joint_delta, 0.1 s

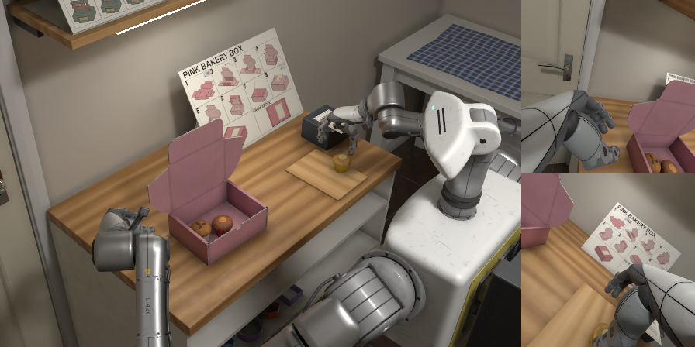R joints 15 70 -16 133 46 -73 48, 560 -373 987, 8 1 -100, 99 8 8, 75, tips 11 6 134, 26 96 135, 7 97 135, -11 43 71. L joints 24 57 -12 119 69 -55 64, 643 259 1043, 6 -76 -64, -100 -9 1, 29, tips 15 -28 134, 26 -74 135, 7 -74 135, -10 -43 71. Torso joints 724. Base. Camera -237 875 2040, 51 -59 -62, -74 -67 3

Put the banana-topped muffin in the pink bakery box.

R438517536458512570449501t500500500i500500500m500500500r500500499 L501500499499500499500499t500499500i500500500m500501500r500500500 B500500500
